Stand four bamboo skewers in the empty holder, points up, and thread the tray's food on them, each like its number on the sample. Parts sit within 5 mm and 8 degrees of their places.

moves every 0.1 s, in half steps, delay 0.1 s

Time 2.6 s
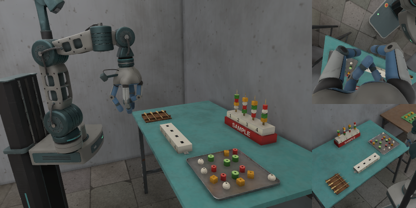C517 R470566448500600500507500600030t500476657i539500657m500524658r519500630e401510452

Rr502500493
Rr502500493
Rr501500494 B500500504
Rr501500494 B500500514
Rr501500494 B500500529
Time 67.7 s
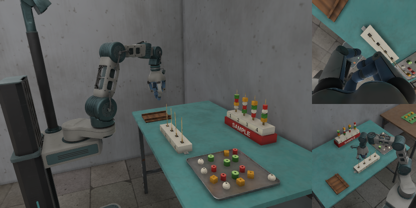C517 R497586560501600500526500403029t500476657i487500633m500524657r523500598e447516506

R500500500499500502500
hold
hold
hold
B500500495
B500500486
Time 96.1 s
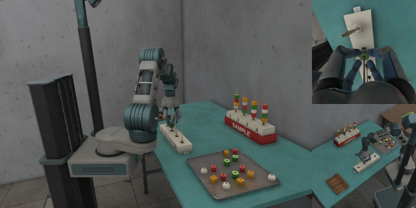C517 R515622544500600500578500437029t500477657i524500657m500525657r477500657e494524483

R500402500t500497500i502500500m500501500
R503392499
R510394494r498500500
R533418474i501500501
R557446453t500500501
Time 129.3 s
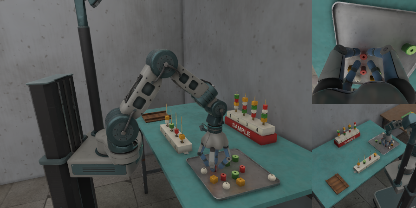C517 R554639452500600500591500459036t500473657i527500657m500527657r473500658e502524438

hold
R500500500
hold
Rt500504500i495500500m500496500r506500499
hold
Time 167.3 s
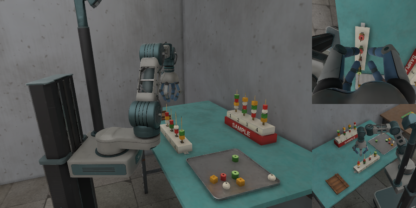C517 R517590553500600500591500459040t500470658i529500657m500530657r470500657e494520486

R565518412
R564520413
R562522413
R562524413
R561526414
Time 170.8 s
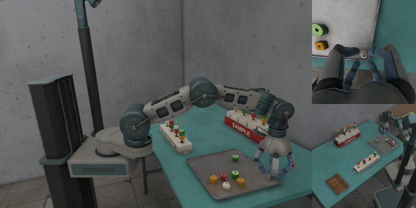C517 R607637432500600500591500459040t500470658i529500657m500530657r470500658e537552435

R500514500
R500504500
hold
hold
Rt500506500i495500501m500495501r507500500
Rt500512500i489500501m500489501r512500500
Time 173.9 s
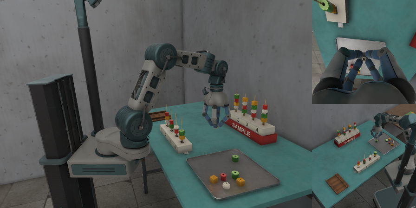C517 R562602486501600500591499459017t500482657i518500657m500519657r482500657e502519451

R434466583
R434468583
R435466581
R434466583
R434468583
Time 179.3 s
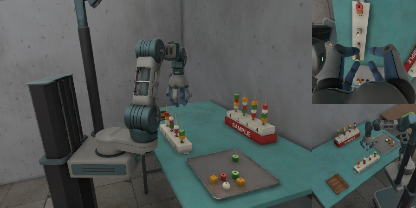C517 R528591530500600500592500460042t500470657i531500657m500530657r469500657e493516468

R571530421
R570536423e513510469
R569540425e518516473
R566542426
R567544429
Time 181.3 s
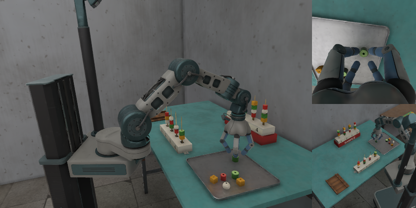C517 R584633469500600500592500460042t500470657i531500657m500530657r469500657e523535450

hold
hold
R500514500
R499530502500502500500e506516501
R499534502e506518501
R498528499e506514501
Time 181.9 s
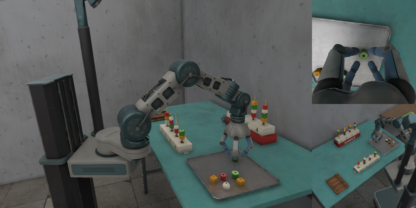C517 R584637469500600500591500459042t500470657i531500657m500530657r469500657e524536450

R498516499e504508500
hold
hold
hold
Rt500504500i495500500m500496500r505500500
hold
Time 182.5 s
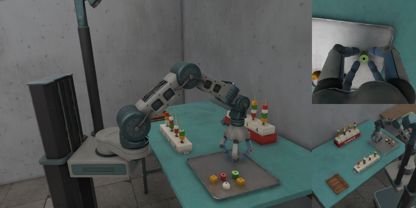C517 R584640469500600500591500459042t500470657i531500657m500530657r469500657e524538450

Rt500504500m500496500
Rt500504500i495500500m500496500r505500500
Rt500504500i496500500m500496500r504500500
Rt500501500i499500500m500498500r501500500
Rt500503499i495500498m500495498r505500498
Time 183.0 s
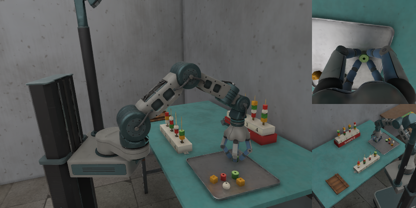C517 R584640469500600500591500459030t500476657i524500657m500525657r476500657e524538450

Rt500506497i490500496m500491496r510500496
R500496500
R500478500t500505498i492500497r508500497
R498454504t500504499
R487428512
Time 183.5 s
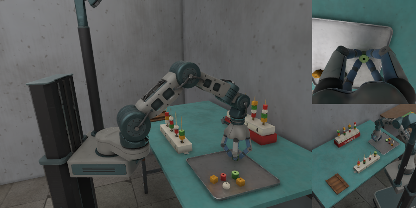C517 R584637469500600500591500459024t500478656i521500656m500522656r479500656e524537450

R473412522
R452418541
R436432560
R428442567
R426444568
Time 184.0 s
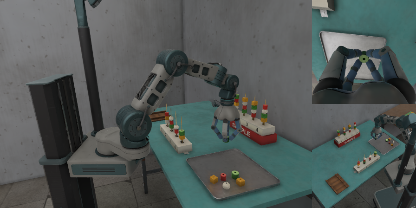C517 R572617479501600500591499459024t500478657i521500657m500522656r479500657e513526451

R425446565
R425446565
R426446568
R426446568
R426446568
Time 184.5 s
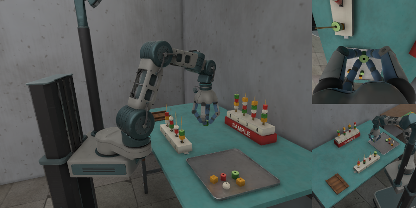C517 R552602497501600500591499459024t500478657i521500657m500522656r479500657e499518454

R424446567
R424448567
R425452570
R425458570
R426466566
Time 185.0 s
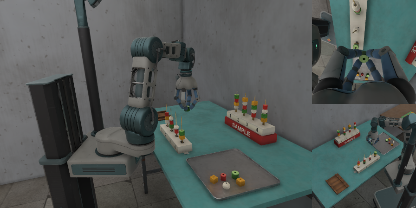C517 R532588515501600500591499459024t500478657i521500657m500522656r479500657e490514456

R440478553
R460490536
R480496517
hold
hold
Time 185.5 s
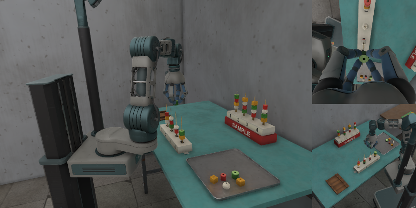C517 R520584525500600500591500459024t500478657i521500657m500522656r479500657e488513460

hold
hold
R500500500
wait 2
R499518502500498500500e498510504
R499536502
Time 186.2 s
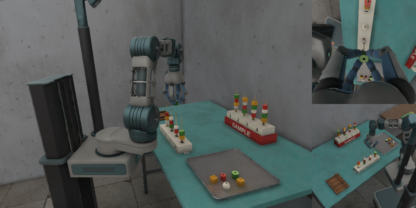C517 R520584525500600500591500459024t500478657i521500657m500522656r479500657e489513460

R500544500
R502544501
R500548500
R498556499
R500570500
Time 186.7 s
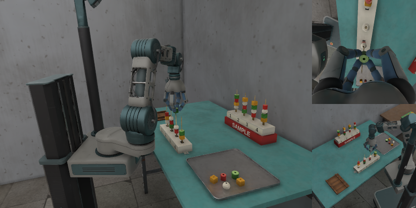C517 R520597525500600500592500460024t500478657i521500657m500522656r479500657e489515462

R500576500
R498564499
R498544499
R500522500
hold
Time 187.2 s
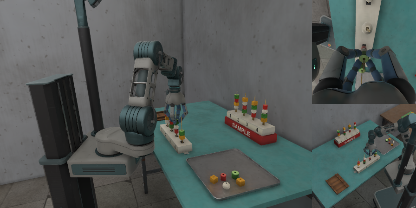C517 R520613525500600500592500460024t500478657i521500657m500522656r479500657e491517466

R500500500
hold
Rt500503499i494500498m500496499r506500498
R500500500t500501499i498500499m500499499r502500499
R500502500t500499500i501500500m500501500r499500500
Rt500497500i503500500m500503500r497500500
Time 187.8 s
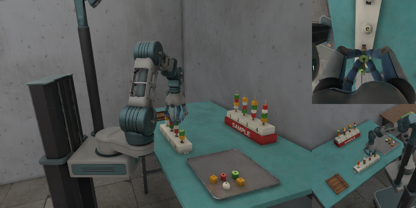C517 R520613525500600500592500460026t500478657i522500657m500522656r478500657e491518467

R500498500t500495500i505500500m500505500r495500500
R500478500
R500454500t500496500i504500500r496500500
R501424498i503500500r497500500
R504404493t500498501m500502501
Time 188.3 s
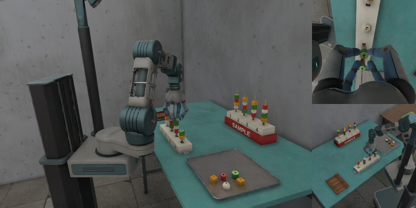C517 R520607525500600500592500460036t500472657i527500657m500527656r473500657e491517465

R512410468500498500500
R522432439500496500500i501500501r499500501
R532466413499492502500
R538496398497486501500
R540516395498480499500
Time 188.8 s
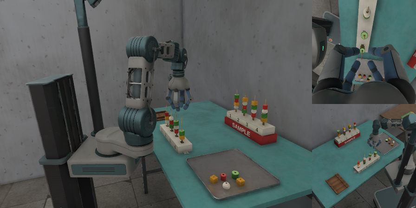C517 R526590511500600501593500464039t500471658i529500658m500529657r471500658e486513453

R538522394500478500500
R537530395500478500500
R538536398498478499500
R537540400498478499500
R536542402498478499500
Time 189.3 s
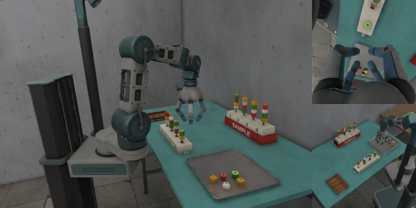C517 R536597483500600500599500484039t500471658i529500658m500529657r471500658e482512441

R536544402500478500500
R535544403500478500500
R535546403498478499500
R536546402498478499500e521518477
R536546402498478499500
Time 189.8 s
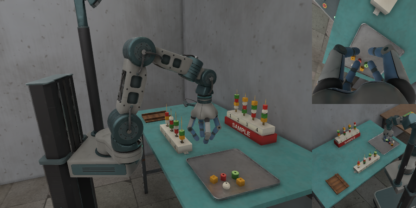C517 R546610457499600500600500504039t500471658i529500658m500529657r471500658e484513436

R536546402501478498500
R537546404501478498500
R536546406498478499500
R532552413498482499500
R527558429498486499500
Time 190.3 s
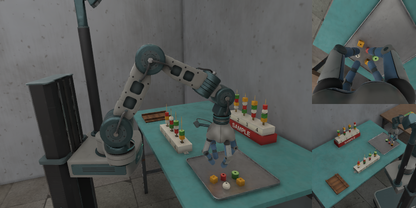C517 R555622431499600500597500524039t500471658i529500658m500529657r471500658e493519428

R516556454
R508544479
R503524495
R500508500
hold
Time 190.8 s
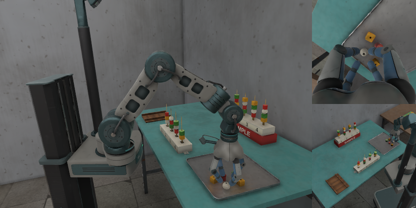C517 R559633423500600500596500529039t500471658i529500658m500529657r471500658e501525424

hold
hold
R500500500
R500508500t500502499i496500498m500498499r504500498
R499522502501500498500t500505498i491500497m500493498r509500497
R499526502t500502499i497500499m500498499r503500499
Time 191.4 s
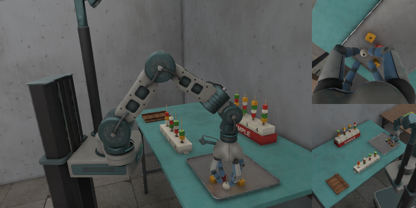C517 R559634423500600500596500528039t500471657i529500658m500529657r471500658e501525424

Rt500503499i495500498m500495498r505500498
R500508500t500504499i494500498m500494498r506500498
R500516500t500499501i501500501m500501501r499500501
R500520500t500501500i497500500m500497500r503500500
R500512500t500497502i506500503m500505503r494500503
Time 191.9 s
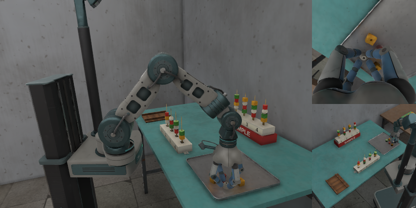C517 R558639423500600500596500528028t500475656i521500655m500523655r479500655e503527424

hold
hold
hold
Rt500506500i495500500m500495500r505500500
hold
Rt500506500i494500500m500494500r506500500
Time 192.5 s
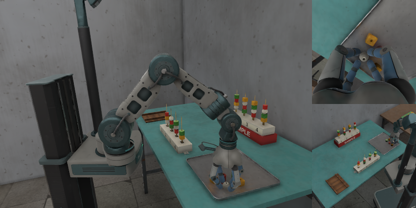C517 R558640423501600500596499528033t500474658i526500658m500526658r474500658e504528424

Rt500502499i497500499m500497499r503500499
Rt500505498i493500497m500493497r507500497
Rt500506496i491500495m500490495r510500495
Rt500506497i491500496m500491496r509500496
Rt500505498
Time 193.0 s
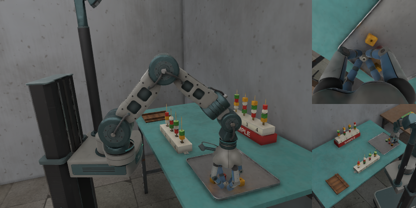C517 R558640423501600500596499528021t500480657i520500657m500520657r480500657e504527424

R500488500
R500470500i493500497
R497444505
R494422517
R485418539500502500500
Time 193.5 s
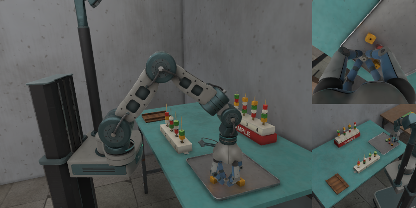C517 R558634424501600500596499528020t500481657i519500657m500520657r481500657e501525424

R476430566501506503500
R469442583501508503500
R468450587499510502500
R467450588500510500500
R467450588500508500500
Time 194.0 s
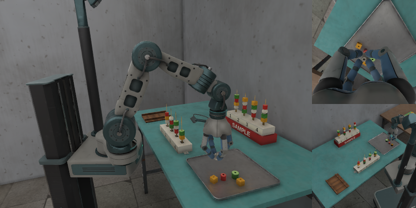C517 R552616440501600500597499523020t500481657i519500657m500520657r481500657e489516431

R467450588502508501500
R464452589501508503500
R467452588501508503500
R467450588500510500500
R467450588500510500500
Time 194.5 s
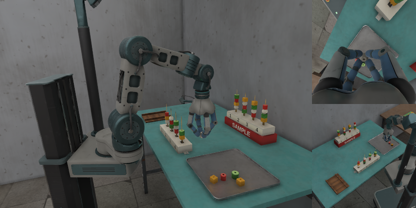C517 R542603464500600500599500515020t500481657i519500657m500520657r481500657e481512436

R466452590501508503500
R466456590501508503500
R466458590502508501500
R466460590500508500500
R466466590500508500500
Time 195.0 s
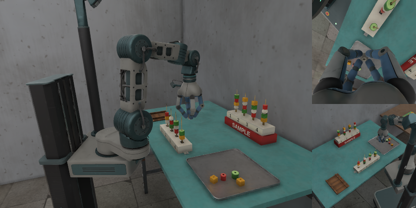C517 R533590488500600500600500507020t500481657i519500657m500520657r481500657e480511440

R469478579
R477488558
R488494532
R495498513
R498500504502500501500
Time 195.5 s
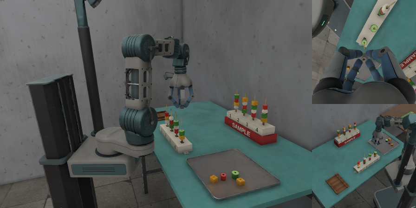C517 R526585505500600500600500503020t500481657i519500657m500520657r481500657e483511448

hold
hold
hold
hold
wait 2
R501518498
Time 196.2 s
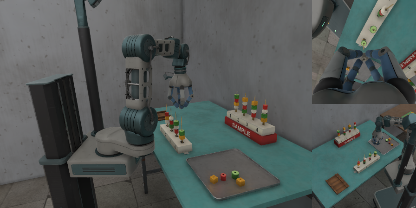C517 R526585506500600500600500503020t500481657i519500657m500520657r481500657e484511448

R499536497
R498544499
R498544499
R498548499
R500556500
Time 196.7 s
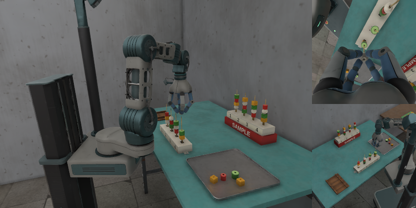C517 R526593506500600500600500503020t500481657i519500657m500520657r481500657e484512449

R500570500
R500578500500500500500
R500564500
R500544500
R500522500
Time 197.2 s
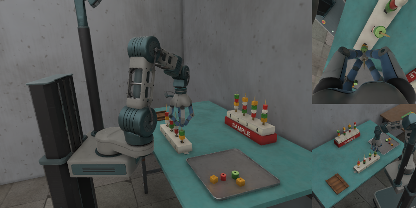C517 R526611506500600500600500503020t500481657i519500657m500520657r481500657e488513454

R500506500e496516500
hold
hold
R498502499t500502499i496500498m500496498r504500498
Rt500501500i499500500m500501500r499500500
R500502500t500498500i502500500m500502500r498500500
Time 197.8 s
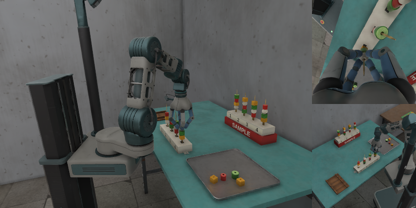C517 R526614506500600500600500503020t500481657i519500657m500520657r481500657e489513455

R500498500t500496500i504500500m500504500r496500500
R500480500t500490500i510500500m500509500r491500500
R500454500
R501422498
R504404496
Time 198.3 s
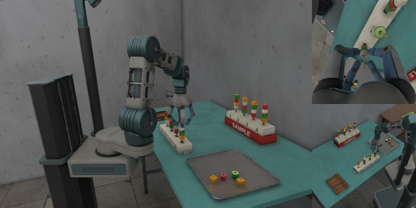C517 R526607506500600500600500503038t500471657i528500657m500528657r472500657e487513453

R517410475498502499500
R532434454497506501500t500499500
R548478432499514502500
R557520417500522500500
R560544412500526500500
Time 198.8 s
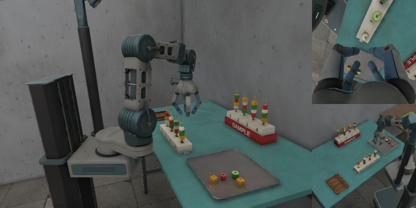C517 R533592495500600500600500496042t500470657i530500657m500530657r470500657e484511446

R559548413500528500500
R558550415498528499500
R557550417498528499500
R557550417499528497500
R557550417501528498500
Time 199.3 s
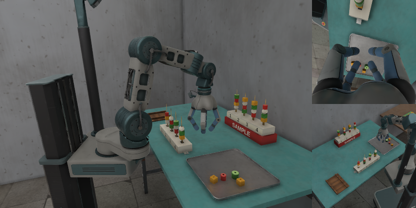C517 R549605472499600500596501471042t500469657i530500657m500530657r470500657e489513443

R557550417501528498500
R557550417498528499500
R557550417498528499500
R557552419499528497500e551534474
R551558425499524497500
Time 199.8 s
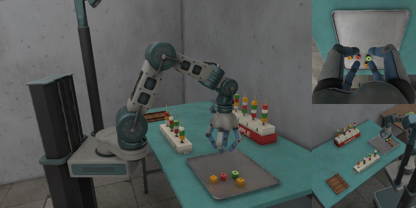C517 R565619450499600500585501447042t500469657i530500657m500530657r470500657e502518439

R542562438501518498500
R528556463501510498500
R513546482
R503524495
R500508500498500499500
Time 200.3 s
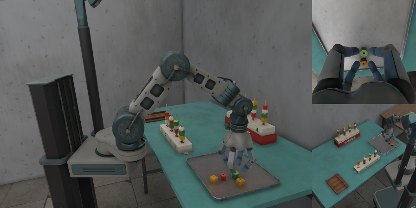C517 R573633438500600501578501438042t500469657i530500657m500530657r470500657e513527434

hold
hold
hold
hold
R499514502
R499530502
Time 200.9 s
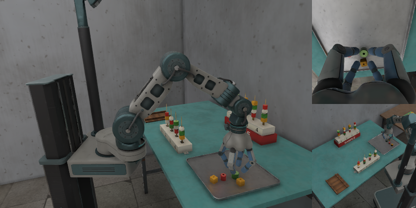C517 R573633438500600500578500438042t500469657i530500657m500530657r470500657e514527434

R501534503
R500528500
R500516500
hold
hold
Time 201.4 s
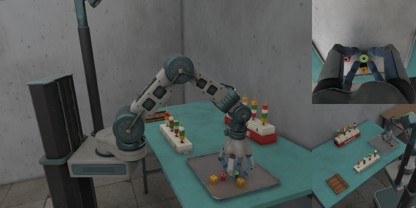C517 R573640439500600500578500438042t500469657i530500657m500530657r470500657e517530435

hold
Rt500504500i496500500m500496500r504500500
hold
Rt500504500r504500500
Rt500504500i496500500m500496500r504500500
Rt500504500i496500500m500496500r504500500
Rt500504500i496500500m500496500
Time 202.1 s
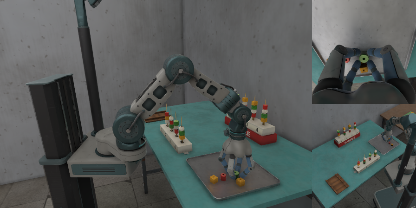C517 R573640439500600500578500438033t500474657i526500657m500526657r474500657e517530435

Rt500502499i497500499m500497499r504500499
Rt500501500i498500500m500498500r501500500
Rt500502500i497500499m500497499r504500499
Rt500505498i492500497m500492497r508500497
R500488500
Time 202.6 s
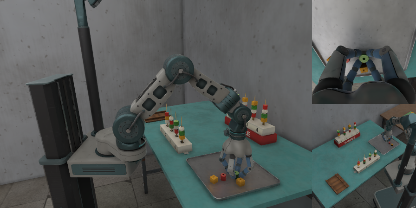C517 R573640439500600500578500438026t500477657i523500657m500523657r477500657e517530435

R500468500
R496444507
R490422520r507500497
R478420543
R466436568
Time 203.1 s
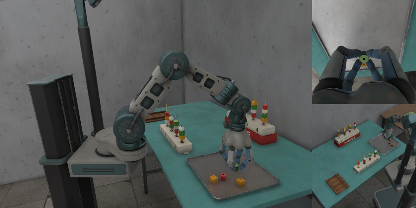C517 R572629440500600500578500438024t500479656i521500657m500521657r479500657e511525435

R460452585
R457460590
R454460591
R454460591
R454462591
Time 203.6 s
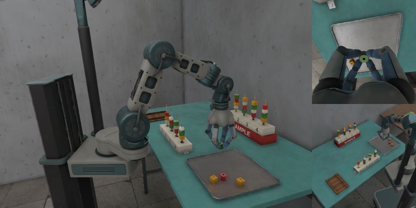C517 R561615462501600500578499438024t500479656i521500657m500521657r479500657e500517443

R454462591
R457460590
R457460590
R454462591
R454462591
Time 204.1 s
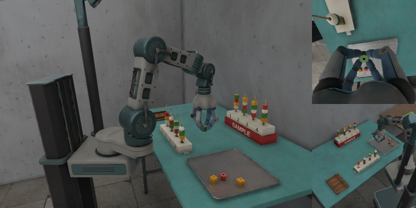C517 R549605486500600500578499438024t500479656i521500657m500521657r479500657e493513449

R455460589
R457460590e500504527
R456462592
R454464591
R453466593
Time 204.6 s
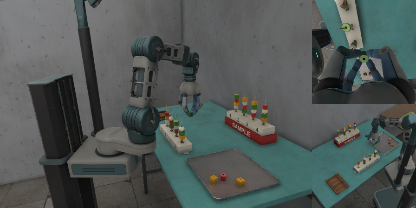C517 R537594510500600500578500438024t500479656i521500657m500521657r479500657e491513456

R453470593
R453474593
R454478596
R454484596
R452488595
